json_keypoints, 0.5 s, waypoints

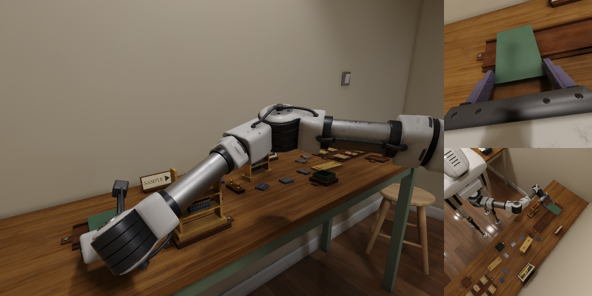R 713 518 844, 88 2 -47, 2 -100 0, 89. Base. Camera 222 537 1142, 82 -52 -25, -54 -84 -4
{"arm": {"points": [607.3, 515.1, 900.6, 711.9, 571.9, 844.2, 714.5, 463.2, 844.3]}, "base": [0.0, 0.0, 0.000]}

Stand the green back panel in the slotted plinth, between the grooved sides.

{"arm": {"points": [608.0, 515.0, 915.9, 712.1, 567.0, 858.4, 714.5, 468.1, 858.3]}, "base": [0.1, 0.2, 0.000]}
